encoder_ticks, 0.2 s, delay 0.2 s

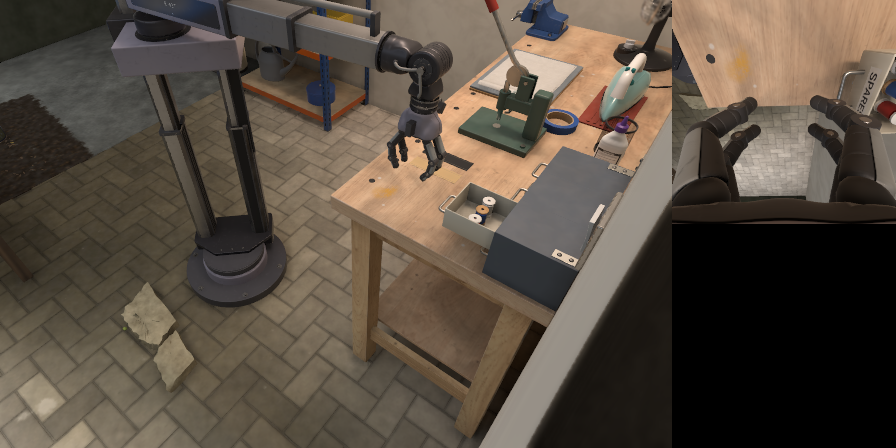R joints -50 178 200 -4 -91 5, 614 643 157, 5 -5 -100, 71 71 0, 58, tips 18 -37 147, 18 37 147, -18 37 146, -18 -38 146. Torso joints 953. Camera 1432 405 820, -70 4 -71, 9 100 -3
1479,178,200,2000,1018,2106,58,18,-37,147,18,37,147,-18,37,146,-18,-38,146,953

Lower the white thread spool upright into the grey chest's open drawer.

done
